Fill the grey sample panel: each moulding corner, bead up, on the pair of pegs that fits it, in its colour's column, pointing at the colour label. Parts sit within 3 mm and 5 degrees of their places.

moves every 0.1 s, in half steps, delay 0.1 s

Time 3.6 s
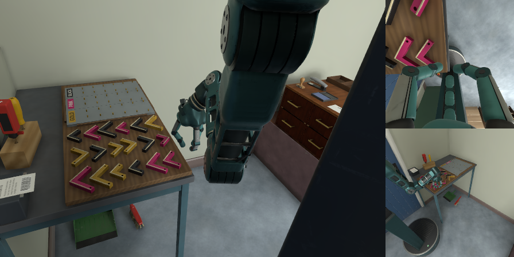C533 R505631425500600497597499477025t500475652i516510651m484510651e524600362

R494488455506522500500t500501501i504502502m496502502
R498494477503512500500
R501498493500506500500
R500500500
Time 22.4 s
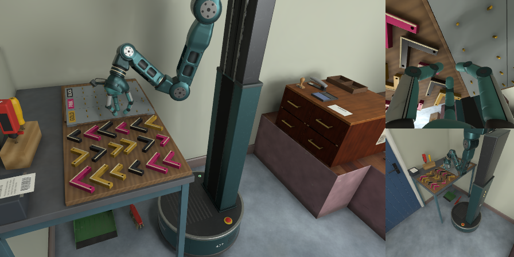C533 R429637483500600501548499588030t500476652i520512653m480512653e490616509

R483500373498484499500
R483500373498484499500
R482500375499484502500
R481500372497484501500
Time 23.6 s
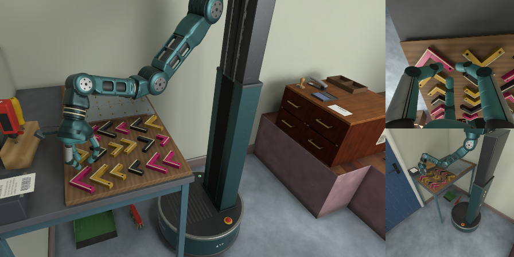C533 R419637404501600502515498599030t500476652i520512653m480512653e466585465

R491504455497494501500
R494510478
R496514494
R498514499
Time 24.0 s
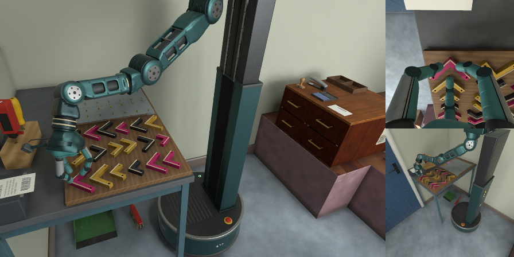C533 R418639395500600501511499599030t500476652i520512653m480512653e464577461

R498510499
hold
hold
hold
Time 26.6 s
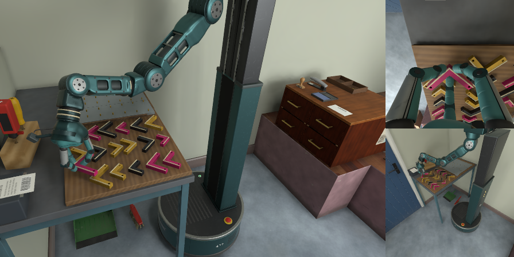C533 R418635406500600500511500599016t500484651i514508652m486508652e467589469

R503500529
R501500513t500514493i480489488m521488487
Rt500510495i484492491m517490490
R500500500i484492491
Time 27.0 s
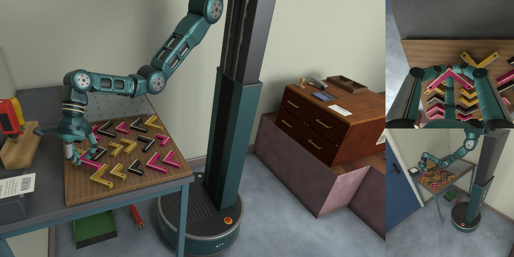C533 R418636410500600500511500599016t500484651i514508652m486508652e468592472

Ri484492491
Rt500511495i484492491
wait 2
R500502500e501496503
Re503490503
Re505484504
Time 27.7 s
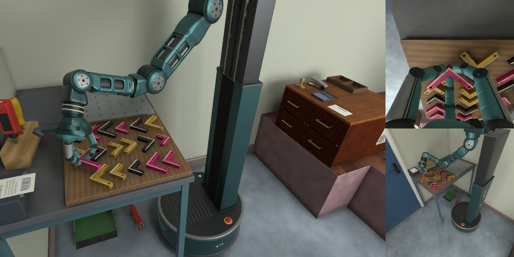C533 R418636410500600501511499599016t500483651i514508652m486508652e468590472

Re505480504
Ri484492491m518490489e505476504
Ri484492491e505472504
Ri484492491e505468504
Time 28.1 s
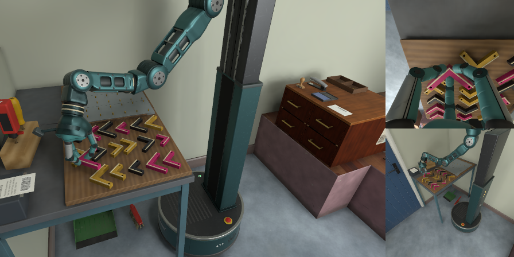C533 R418636410500600501511499599016t500483651i514508652m486508652e468585472

Ri484492491e505466504
Ri484492491e503464503
Ri484492491e503464503
Ri484492491e502462501
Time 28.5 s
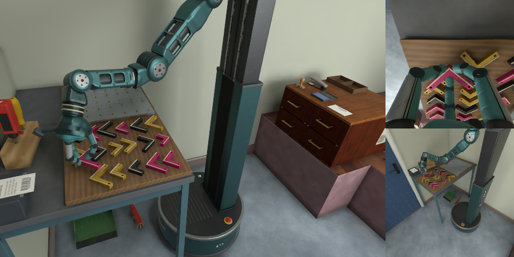C533 R418636410500600501511499599016t500483651i514508652m486508652e468577473

Ri484492491e500460500
Ri484492491e498458499
Ri484492491e498458499
Ri484492491e497456497
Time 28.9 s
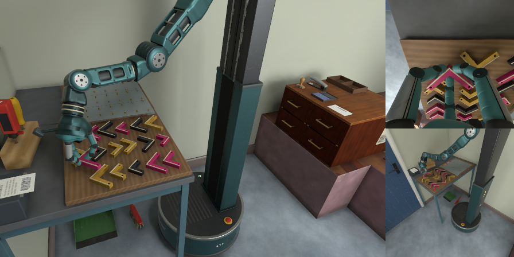C533 R418636410500600501511499599016t500483651i514508652m486508652e468568472

R500498500i484493491e495454496
Ri484493491e493450495
Ri483493491e492454492
Ri483493491e493468495
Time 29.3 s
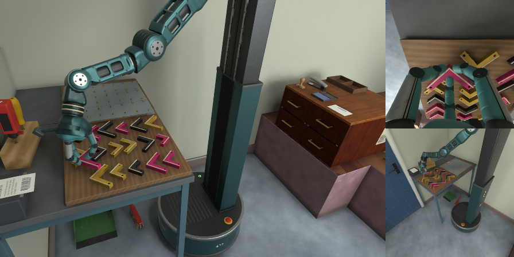C533 R418636410500600501511499599016t500483651i514508652m486508652e466558470

Ri483493491e497482497
Ri483493491
Ri483493491
R500498500i483493491
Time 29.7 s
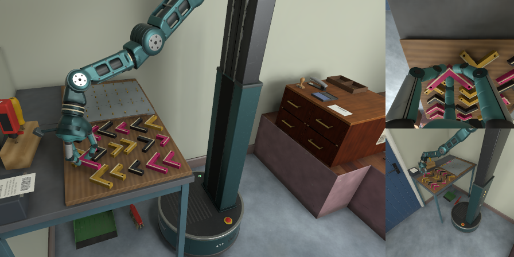C533 R418636410500600501511499599016t500483651i514508652m486508652e466555470

Ri483493491
Ri483493491
Ri483493491
R501500507i483493491
R503500519i483493491
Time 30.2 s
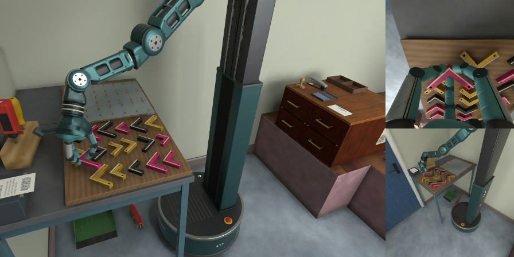C533 R418636411500600501511499599016t500483651i514508652m486508652e466556471

R504500545i483493491
R506500577i483493491
R509500604i482492490m519489488
R512500618t500513493i480491488m521488486
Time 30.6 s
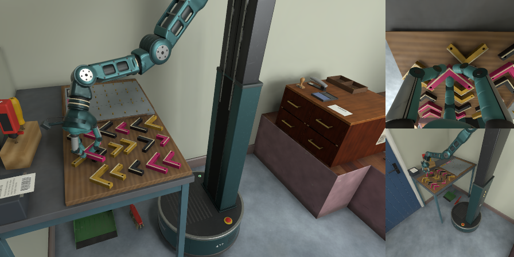C533 R420636425500600500511500599016t500483651i514508652m486508652e473570483

R514500624t500515492i478490486m524487484
R513502626500500500500t500516491i477489485m525486483
R511502627t500516492i477489486
R511502625i477490486m524486483
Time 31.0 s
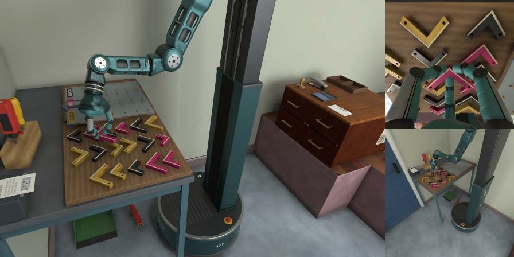C533 R422636452499600499511501599015t500484651i514508652m486508652e484580500

R511502625i477490486
R512502627i477490486
R512502627i477490486
R511502627i477490486
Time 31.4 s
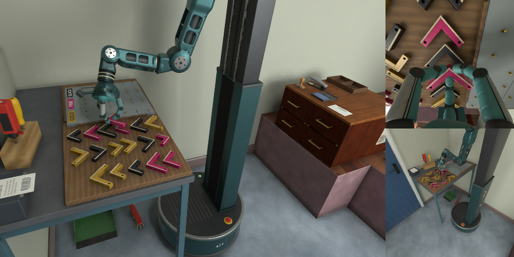C533 R425636479499600499511501599015t500484651i514508652m486508652e492584511

R511500625i477490486
R511500625i477490486
R511502627i477490486
R511502627i477490486
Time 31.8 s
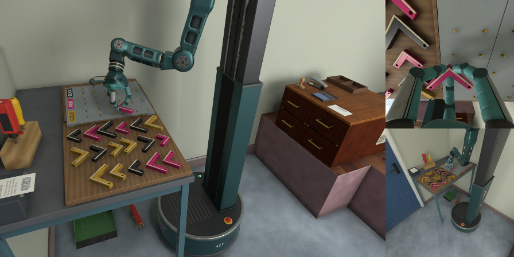C533 R428636506499600499511501599015t500484651i514508652m486508652e496585517

R511502627i477490486
R511500625i477490486
R509500615i477490486
R506500601501500498500i477490486
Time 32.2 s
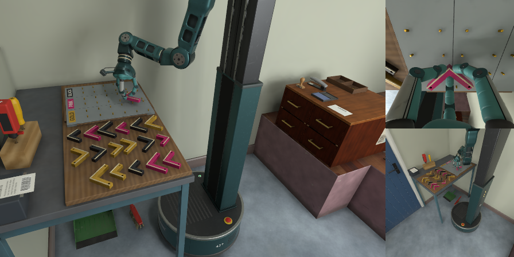C533 R430636532499600499511501599015t500484651i514508652m486508652e493584524

R506502577i477490486
R506504553i477490486
R503506529i477490486
R501510513t499510495i483494491m518490489
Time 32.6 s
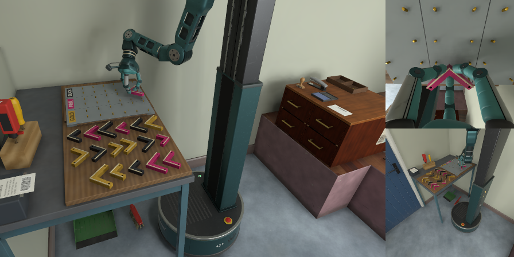C533 R432637544500600499511501599015t500484651i514508652m486508652e491582529

R500512504i483494492m518490489
R500510500i483495492
Ri483494491
R500502500i483494491
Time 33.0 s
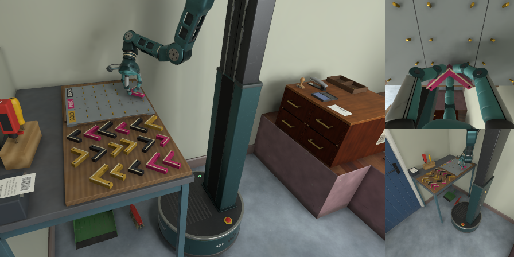C533 R432639545500600499511501599016t500483651i514508652m486508652e490582529

Ri483494491
Ri483494491m519490488
Ri483494491
Ri483494491
Ri483494491
Ri483494491
Ri483494491
R500502500500502500500i483495491
R497502501500504500500i483495491
R497504501500504500500i483495491
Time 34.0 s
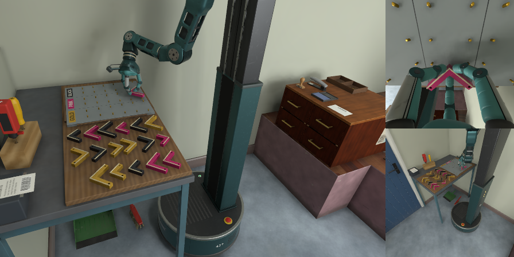C533 R431639545500600500512500599016t500483651i514508652m486508652e491582529

R499508502i483495491m519490488
R500510500i483495491m519490488
R500510500i483495491m519490488
R500510500i483495491m519490488
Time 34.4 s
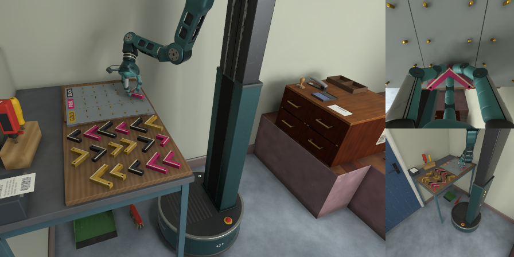C533 R431641545500600499514501599016t500483651i514508652m486508652e490582529

R500510500i483495491m519490488
R500506500t499510496i483495491m519490488
Ri483495491m519490488
Rt499511495i482494490m520489487
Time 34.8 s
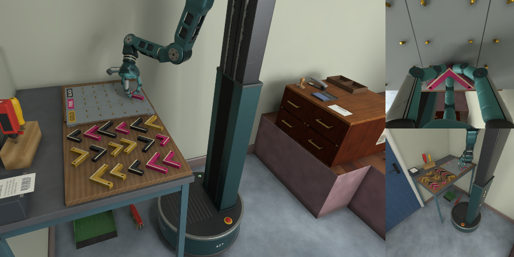C533 R431642545500600500514501599017t500483652i514508652m485509652e490582529

Rt499511495i482494491
Rt499511495i482494491
Rt499511495i482494491
Rt499511495i482494491
Rt499511495i482494491
Rt499510496i484494492m518490489
Rt500505498i492498497m509495496
Rt500499500i499500500m501500500
R500502500i501500500m499500500
Rt500498500i501501500m499501500
Rt500498500i502501500m498501500
hold
Ri501501499m499501499
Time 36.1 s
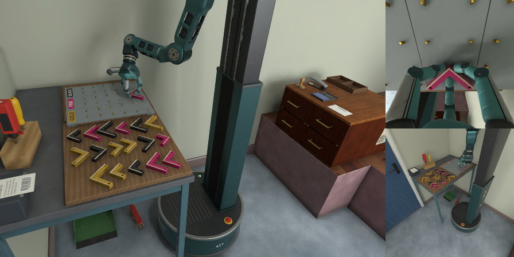C533 R431643545500600500514500599023t500480652i517510652m483510652e490582529

Rt500501499i500500499m500500499
R500494500t500497500i504502500m497502500
R500488500t500496500
R500480500t500496501i504502501m496502501
R501474498
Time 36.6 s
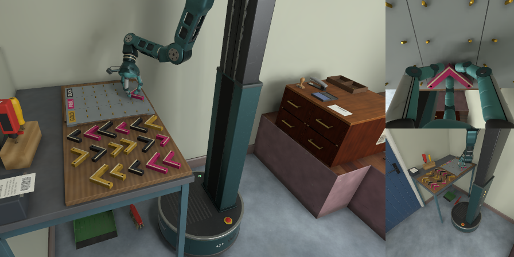C533 R431640545500600500514500599029t500477652i520511652m480511652e491582529

R504476491500502500500
R512484477t500499500
R523492451
R536498422501500503500
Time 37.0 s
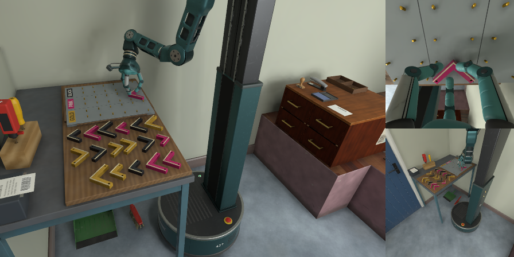C533 R434637540500600500514500599031t500476652i521512652m479512653e494584526

R547500401
R554500390500498500500
R555500389499496497500
R552500390
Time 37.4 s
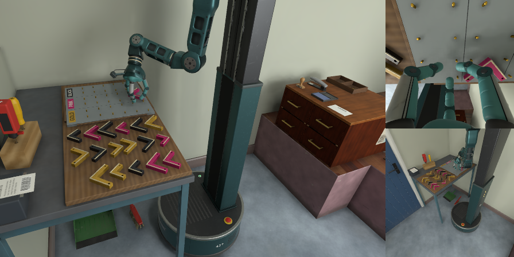C533 R445637517500600501513499599032t500475652i521512652m479512653e510587516

R551500391
R551500391497498501500
R549500401
R542500413
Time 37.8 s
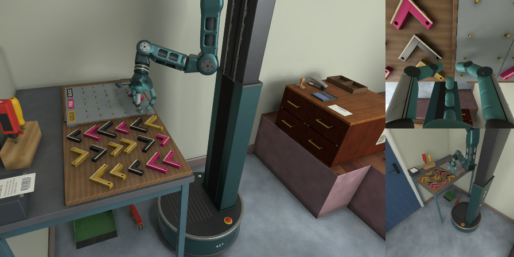C533 R456636494500600501512499599032t500475652i521512652m479512653e523586516

R531504433
R520506454
R510510476498500499500
R505514489
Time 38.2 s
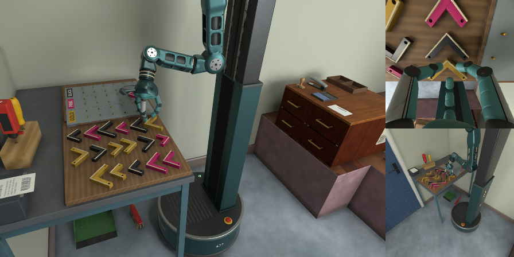C533 R461638484500600500512500599032t500475652i521512652m479512653e526586519

R502514496
R500510500
R500506500
hold
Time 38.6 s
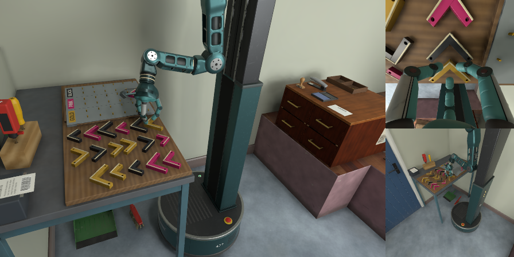C533 R461640483500600500512500599032t500475652i521512652m479512653e526586519

hold
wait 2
R497508501
R497516501t500502500i498499500m503498500
R498522499t500504500i496497500m505497500
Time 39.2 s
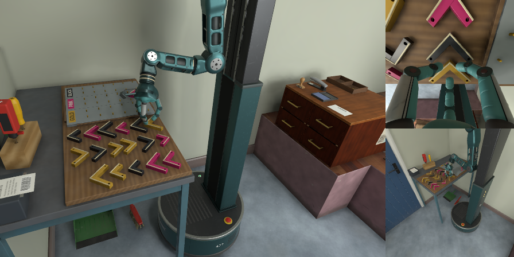C533 R461641483500600500512500599032t500475652i521512652m479512653e526586519

R500522500t500504500
R500516500t500504500i495497500m505497500
R500510500t500504500i495497500m505497500
Rt500504500m505497500
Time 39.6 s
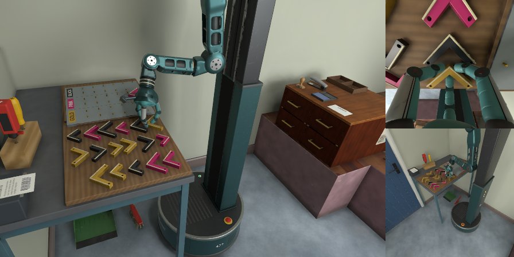C533 R461645483500600500512500599021t500480652i516509653m484509653e526586519

R500502500t500504500i500500499m500500499
Rt500503498i494496496m507496496
R500500500t500510495i484491491m516491491
R500492500t500516491i476486486m524486485
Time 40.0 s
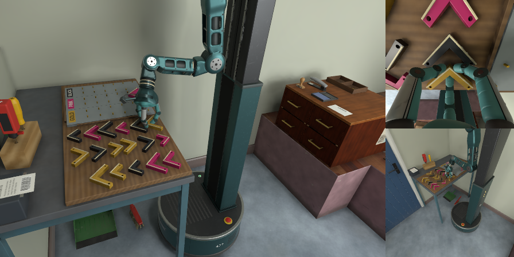C533 R461645483500600500512500599018t500483652i515508652m485509653e526586519

R500480500t500518490i475486484m525486483
R499468502t500517491
R498462506t500514493i480488487m522487486
R488466523t500511495i483491490m518490489
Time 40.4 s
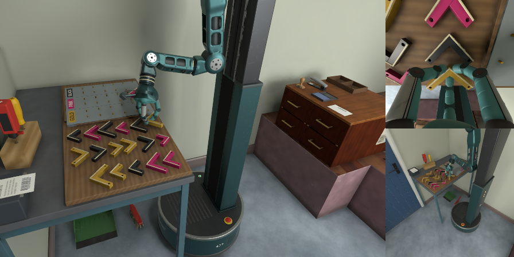C533 R460639484500600500512500599016t500484651i514508652m486508652e526586518

R476474546m518490490
R460486577
R447496601t500512494i482490489m520489488
R446500605t500514493i480489488m522488487
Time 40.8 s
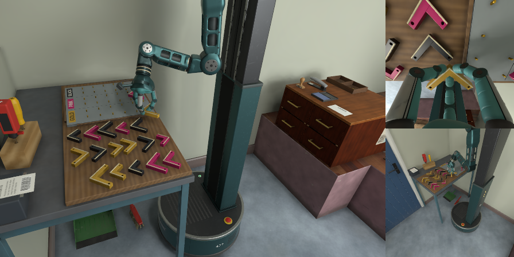C533 R453636499500600499512501599016t500483651i514508652m486508652e520587515

R449500598t500516492i477488486m524486485
R460502577t500517491i476487484m525486483
R473504552
R486508527i476487485
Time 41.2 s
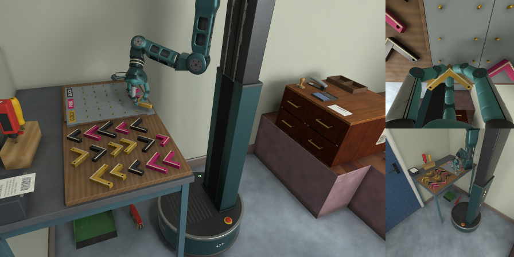C533 R444636516500600499512501599016t500484651i514508652m486508652e510587516

R495512511
R499512502
R500510500
hold
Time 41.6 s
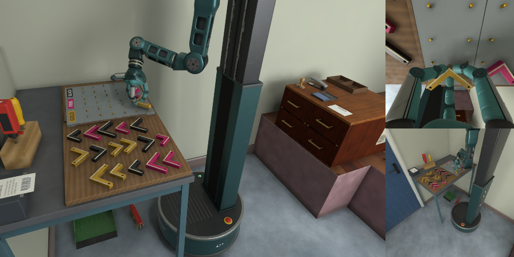C533 R443639517500600500512500599015t500484651i514508652m486508652e509587517

R500502500
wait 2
Ri476488485
Ri476488485
Ri476488485
Ri476488485
Ri476488485
R497500501i476488485
R497502501500502500500i476488485
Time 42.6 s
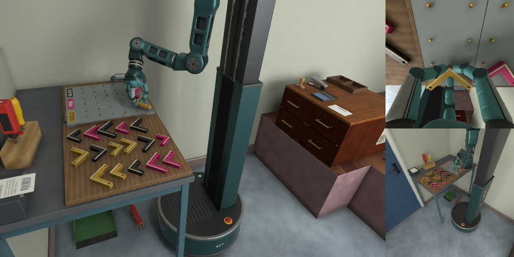C533 R443639517500600500512500599015t500484651i514508652m486508652e509587517

R499506502i476488485
R500510500i476488485
R500512500i476488485
R500512500i476488485m525486483
